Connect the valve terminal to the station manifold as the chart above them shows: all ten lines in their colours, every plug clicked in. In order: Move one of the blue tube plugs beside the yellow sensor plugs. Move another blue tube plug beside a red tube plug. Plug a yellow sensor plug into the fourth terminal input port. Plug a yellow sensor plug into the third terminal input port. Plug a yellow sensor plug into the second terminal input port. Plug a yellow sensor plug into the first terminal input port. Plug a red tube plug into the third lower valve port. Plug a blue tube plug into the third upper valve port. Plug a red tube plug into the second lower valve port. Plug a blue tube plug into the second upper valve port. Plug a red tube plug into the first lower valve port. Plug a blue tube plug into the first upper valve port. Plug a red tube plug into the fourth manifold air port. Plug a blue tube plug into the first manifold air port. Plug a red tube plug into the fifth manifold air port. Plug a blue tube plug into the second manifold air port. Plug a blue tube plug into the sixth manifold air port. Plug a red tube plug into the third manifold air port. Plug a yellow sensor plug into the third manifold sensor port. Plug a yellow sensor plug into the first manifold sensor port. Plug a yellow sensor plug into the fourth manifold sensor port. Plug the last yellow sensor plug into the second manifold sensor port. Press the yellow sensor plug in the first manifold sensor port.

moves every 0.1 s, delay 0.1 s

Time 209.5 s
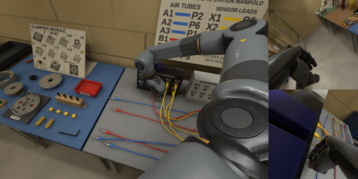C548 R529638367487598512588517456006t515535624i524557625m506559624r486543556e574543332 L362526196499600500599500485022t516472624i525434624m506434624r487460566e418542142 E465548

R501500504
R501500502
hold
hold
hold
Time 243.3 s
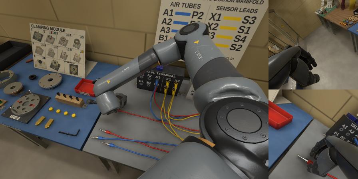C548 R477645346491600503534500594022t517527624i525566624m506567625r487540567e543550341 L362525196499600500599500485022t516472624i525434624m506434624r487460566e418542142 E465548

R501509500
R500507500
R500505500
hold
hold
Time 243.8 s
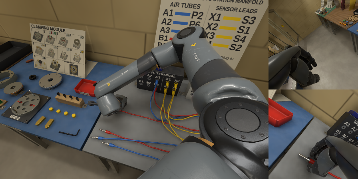C548 R477648347492600503535500594022t517528624i525566624m506566624r487540567e542551342 L362525196499600500599501485022t516472624i525434624m506434624r487460566e418542142 E465548

hold
Rt500505500i500497501m500496501
R500505499
Ri500496500
Rt500505500i499493500m500495501
Rt500505500
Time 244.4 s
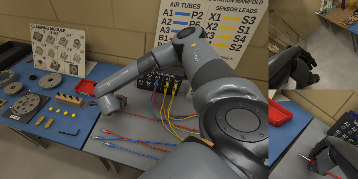C548 R477648346492600503535500594015t517531624i525563625m506564624r487540567e542551342 L362525196499600500599501485022t516472624i525434624m506434624r487460566e418542142 E465548

Rt500505500i499494500m500495500
Rt500501499i500498499m500495500
Rt500503499i500497499m500499500
Rt501514496i499491497m500495498r500500499
Rt503526490i499486495m500491495r500500497
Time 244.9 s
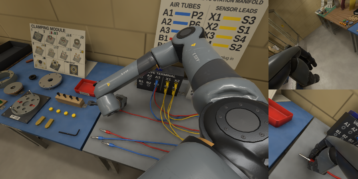C548 R476648347492600503535500594010t517532624i525559625m506560624r487540567e542551342 L362525196499600500599501485022t516472624i525434624m506434624r487460566e418542142 E465548

Rt504534484i499482492m500486493
Rt505533485r500500497
Rr500500497
Rt505531486i498481493r500500497
Rr500500497
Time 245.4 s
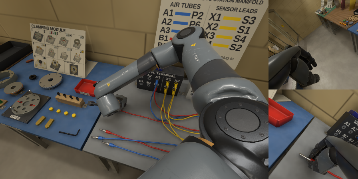C548 R476648346491600503535500594007t516535623i524558625m506559624r487540562e542551342 L362525196499600500599501485022t516472624i525434624m506434624r487460566e418542142 E465548

hold
R501505499r500501497
hold
hold
Ri498481492r500501498
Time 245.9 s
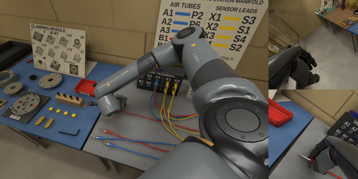C548 R476648346491600503535500594007t516535623i524558625m506559624r487541558e542551342 L362525196499600500599501485022t516472624i525434624m506434624r487460566e418542142 E465548

hold
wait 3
R501503500
R501499500
R501493500e501492501
R501486500
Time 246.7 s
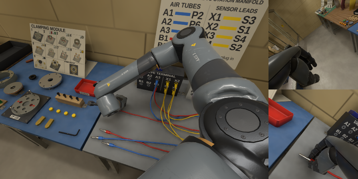C548 R477647346491600503535500594007t516535623i524558625m506559624r487542556e543550341 L362525196499600500599500485022t516472624i525434624m506434624r487460566e418542142 E465548

R500483500
R500486500
R500491500
R500496501
hold
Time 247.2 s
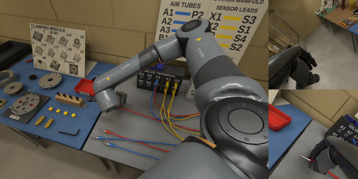C548 R477641346492600503535500594007t516535623i524558625m506559624r487542556e544546341 L362525196499600500599500485022t516472624i525434624m506434624r487460566e418542142 E465548

hold
hold
R500497499500502500500
R501493500499506500500
R502488500499510499500
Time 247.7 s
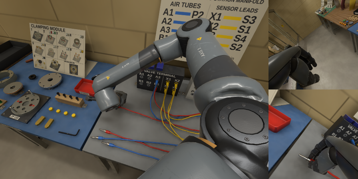C548 R477639346492600503538501592007t516535623i524558625m506559624r487542556e544546341 L362525196499600500599500485022t516472624i525434624m506434624r487460566e418542142 E465548

R504484501500514499500
R507483501500517499500
R510483501500518499500t507532485m500487494r500501500
R512484501500518499500
R515486501500518499500
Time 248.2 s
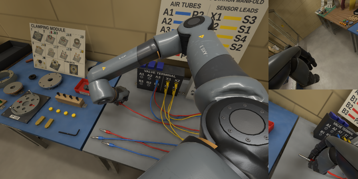C548 R481630347495600505564500577006t517535623i524558625m506559624r486543556e545544341 L362525196499600500599500485022t516472624i525434624m506434624r487460566e418542142 E465548

R517489502500518499500
R518491502500518499500
R519494501500519499500
R520496502500519499500
R521498502500518499500
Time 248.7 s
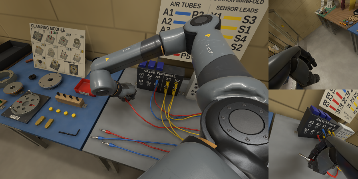C548 R491626347498600506586498550006t517535623i524558625m506559624r486543556e549543340 L362525196499600500599500485022t516472624i525434624m506434624r487460566e418542142 E465548

R521500502500518498500
R520502503500518498500
R519504504500518499500
R519507505500518499500
R519509506500518499500
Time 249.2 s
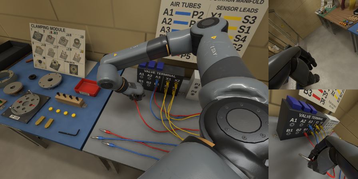C548 R502627349503600506598496519006t517535623i524558625m506559624r486543556e554545340 L362525196499600500599500485022t516472624i525434624m506434624r487460566e418542142 E465548

R517510506500518499500
R516511507500518499500
R514512509500518499500
R513513510501518499500t505531486i498481491
R511513509501517499500
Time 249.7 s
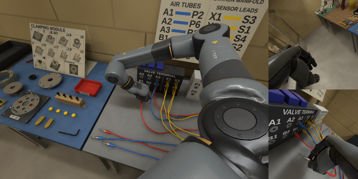C548 R510634353507600505599494484006t517535623i524558625m506559624r486543556e557549339 L362525196499600500599500485022t516472624i525434624m506434624r487460566e418542142 E465548

R509512509500515499500
R507510507500511500500t504533485i498481492m500486493
R504506505500507500500
R502503502500504500500
hold
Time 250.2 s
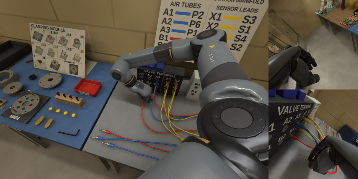C548 R513638356509600504594493466006t516535623i524558625m506559624r486543556e556552339 L362525196499600500599500485022t516472624i525434624m506434624r487460566e418542142 E465548

hold
hold
R501499504
R503499508501500500500
R504499514502499499500
R505499519502499499500
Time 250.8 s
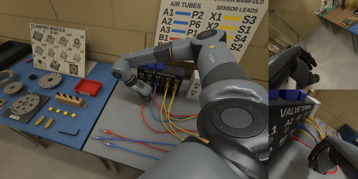C548 R514638358509600504594493466006t516535623i524558625m506559624r486543556e557552339 L362525196499600500599500485022t516472624i525434624m506434624r487460566e418542142 E465548

R506498522503500500500
R506498522503500500500
R506498520
R505499516501499499500
R503500510
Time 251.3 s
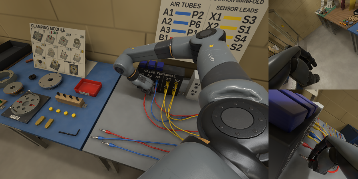C548 R517637370510599508594494466006t516535623i524558625m506559624r486543556e555552339 L362525196499600500599500485022t516472624i525434624m506434624r487460566e418542142 E465548

R502500506501500500500
R501500504
R501500503
hold
hold
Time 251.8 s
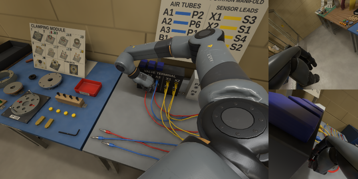C548 R518637373510599509594494466006t516535623i524558625m506559624r486543556e555552339 L362525196499600500599500485022t516472624i525434624m506434624r487460566e418542142 E465548

hold
R501499503t505529487i499483493m500487494r500500501
R502499506t503516494i499493496m500494497r500498504
R502500505t501499499i500504499m500503500r500499505
Rt501494500i501507499m500506500r500497507
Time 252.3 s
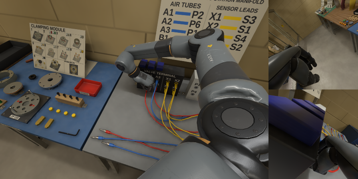C548 R518637374510599509594494466008t516534623i525559625m506560624r487541560e555552340 L362525196499600500599500485022t516472624i525434624m506434624r487460566e418542142 E465548

R500502497499499500500t501493500i501507500m500506500r500499507
R500504493t501494500
R500504494499499501500t500497501m500503501
hold
Rt500501500i500499500
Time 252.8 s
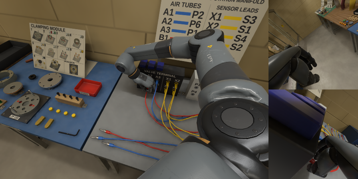C548 R518638372509599508594494467021t517527624i525566624m506566625r487540567e555552339 L362525196499600499599500485022t516472624i525434624m506434624r487460566e418542142 E465548

R501500499500500500500
hold
R500500499t500505500i500496500m500495500
Rt500504500i500496500
Rt500504500i500495500m500494499
Rt500504500i500495500m500494500
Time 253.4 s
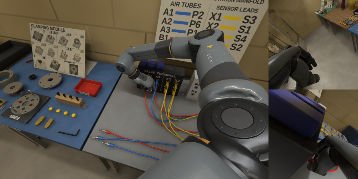C548 R518638372510599508594493468012t517532623i525561625m506561625r487540567e555552339 L362525196499600500599500485022t516472624i525434624m506434624r487460566e418542142 E465548

Rt500499500i500495500m500495500
Ri500500499m500495500
Rt500504499i500497499m500498499
Rt501514496i500494498m500495497r500500498
Rt502522493i499490497m500492495r500500497
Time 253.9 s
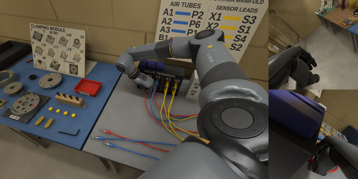C548 R518638372509599508594494467009t517531624i525559624m506557625r487540567e555552339 L362525196499600500599500485022t516472624i525434624m506434624r487460566e418542142 E465548

Rt502524492i499488496m500490495
Rr500500497
Rr500500497
hold
Rr500500497
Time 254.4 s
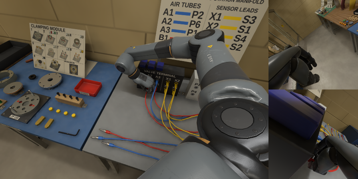C548 R518638372509599508594494467006t516534623i525558625m506557624r487541561e555552339 L362525196499600500599500485022t516472624i525434624m506434624r487460566e418542142 E465548

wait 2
R501500501m500489495r500501497
R502500504
R502500507
R503500510
R503500512r500501499
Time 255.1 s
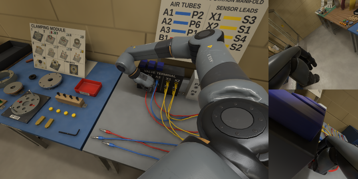C548 R518638374509599508594494467006t516534623i525558625m506557625r487542557e555552340 L362525196499600500599500485022t516472624i525434624m506434624r487460566e418542142 E465548

R503500512
R504500514
R504501514
R504501512
R503501509
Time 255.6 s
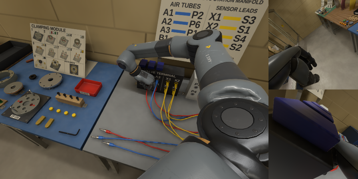C548 R519638378509599507594494467006t515534623i525558625m506557625r486542556e554553340 L362525196499600500599500485022t516472624i525434624m506434624r487460566e418542143 E465548

R502501507
R501501504
R501501501
R500501498
R500501497
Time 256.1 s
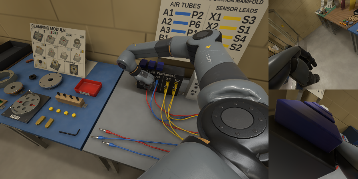C548 R519638377509599508594494467006t515534623i525558625m506557625r486542556e554552340 L362525196499600500599500485022t516472624i525434624m506434624r487460566e418542142 E465548

hold
hold
Ri499488496
Rt503517494i499492497m500493496r500500502
Rt502505498i500500499m500502499r500498506
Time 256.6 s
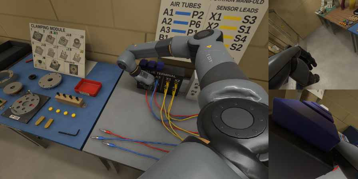C548 R519638377509599508594494467006t516534624i524558625m506556625r486542556e555552339 L362525196499600499599500485022t516472624i525434624m506434624r487460566e418542142 E465548

Rt501495500i501507500m500509500r500497507
Rt501493500i501508500m500509500r500499506
R500500498t500493500i501507500m500509500r500500506
Rt500496500i500503500m500507500r500500504
Rt500499500
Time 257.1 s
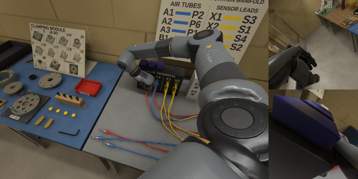C548 R519639376509599508594494468022t517527623i525566625m506565624r487540565e554552339 L362525196499600499599500485022t516472624i525434624m506434624r487460566e418542142 E465548

Rm500504501
R501497498
R500494496m500502501
R498489492500499500500m500501501e502490500
R496484487500497500500e504486500
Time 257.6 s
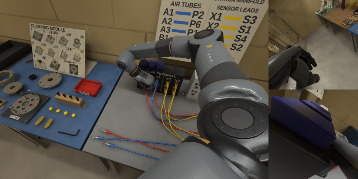C548 R518637375509599508595494469023t517527623i525566625m506567625r487540567e555551339 L362525196499600499599500485022t516472624i525434624m506434624r487460566e418542141 E465548

R493481481500494500500m500501500e507488499
R489481475500490500500
R486484471500486500500m500502500
R484489471500483500500
R482494472499482500500m500499500
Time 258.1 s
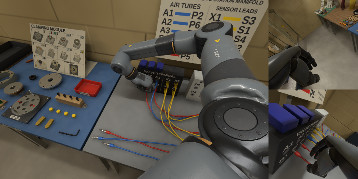C548 R512630363506599510599495490023t517527623i525566625m506568625r487540567e558546339 L362526196499600500599501485022t516472624i525434624m506434624r487460566e418542142 E465548

R481496473499482500500
R480498474499482500500m500498500
R479498473499482500500
R479498473499482500500
R479499473499482500500
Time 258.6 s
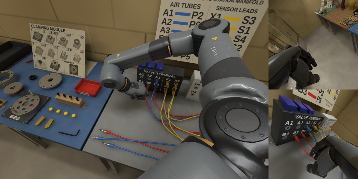C548 R501628349503599510597495524022t517527623i525566625m506566625r487540567e553545340 L362526196499600499599500485022t516472624i525434624m506434624r487460566e418542142 E465548

R479500474499481500500
R479500475499481501500
R478501474499482501500
R478501474499482501500e477495502
R478502474499482500500e472491501
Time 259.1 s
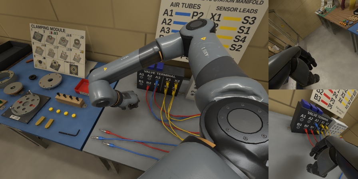C548 R490629335498600509583497556022t517527623i525566625m506566625r487540567e543545341 L362526196499600499599501485022t516472624i525434624m506434624r487460566e418542142 E465548

R478502475499482500500e472493500
R478503474499481501500e475499499
R478503475499481501500e478503499
R478504475499482501500e477506498
R478504476499482501500e476503497
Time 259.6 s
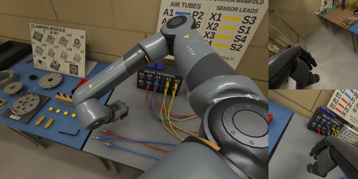C548 R478629321495600506559498581022t517527623i525566625m506566625r487540567e530544341 L362525196499600500599500485022t516472624i525434624m506434624r487460566e418542142 E465548

R478506476499482500500
R478507476500482500500
R478509476500481501500
R479510477499481501500
R482513479499483501500
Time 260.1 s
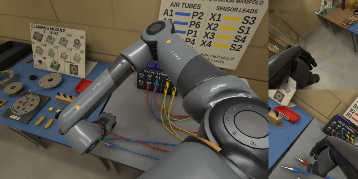C548 R466634308493600503528499596022t517527623i525566625m506566625r487540567e516547338 L362526196499600500599500485022t516472624i525434624m506434624r487460566e418542142 E465548

R484515483499484501500
R489514488499487501500
R494510493500491500500
R498506497500496500500
R499502499
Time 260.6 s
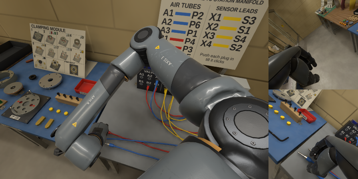C548 R461640302492600501508500600022t517527623i525566625m506566625r487540567e510550336 L362526196499600500599500485022t516472624i525434624m506434624r487460566e418542142 E465548

hold
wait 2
R500502504500501500500
R499505508500503500500
R499508510500504500500
R500510510500504500500
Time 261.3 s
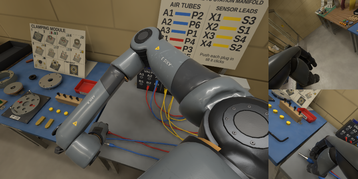C548 R460643305492600501512500599022t517527623i525566625m506566625r487540567e511551336 L362525196499600500599500485022t516472624i525434624m506434624r487460566e418542142 E465548

R500511506
R500511501
R499509498
R499507496
R500506495
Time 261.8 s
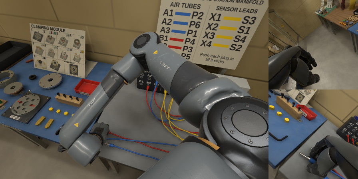C548 R460648305491600501514500599022t517527623i525566625m506566625r487540567e510554336 L362525196499600500599500485022t516472624i525434624m506434624r487460566e418542142 E465548

R501505496
R501504498
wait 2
R501504500t500504500i500495500m500496500
R501505501
Rt500505500i500495500
